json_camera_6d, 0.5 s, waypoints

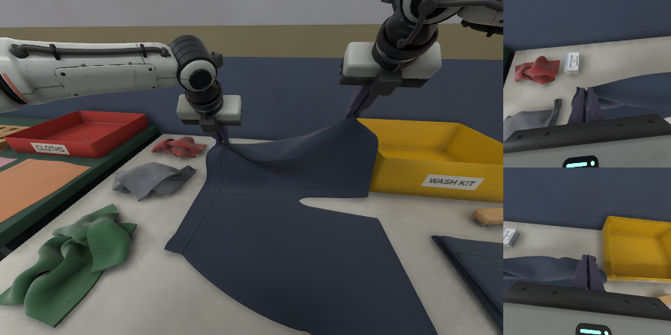R 240 -133 445, 14 26 96, 98 12 -18, 3. L -82 -78 538, 4 32 95, 100 3 -5, 7. Base. Head 0 34. Camera 372, 0 -83 -56
{"right": {"position": [0.240, -0.133, 0.445], "rotation": [0.159, -0.959, 0.234, 0.977, 0.119, -0.176], "gripper": 0.003}, "left": {"position": [-0.082, -0.078, 0.538], "rotation": [0.048, -0.946, 0.319, 0.998, 0.033, -0.051], "gripper": 0.007}, "base": [0.000, 0.000, 0.000], "head": [0.001, 0.600]}

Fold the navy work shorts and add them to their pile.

{"right": {"position": [0.240, -0.133, 0.445], "rotation": [0.158, -0.959, 0.234, 0.977, 0.118, -0.176], "gripper": 0.000}, "left": {"position": [-0.082, -0.078, 0.538], "rotation": [0.055, -0.949, 0.311, 0.998, 0.038, -0.058], "gripper": 0.008}, "base": [0.000, 0.000, 0.000], "head": [0.003, 0.600]}
